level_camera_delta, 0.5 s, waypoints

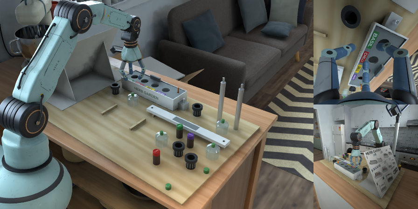R -117 789 1471, 0 100 0, 75 0 66, 57, tips 0 -36 146, 32 18 147, -31 18 146. Base. Camera 889, 0 54 84, 100 0 0

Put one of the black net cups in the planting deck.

R417523490501514500499t500500500i500500500m500500500
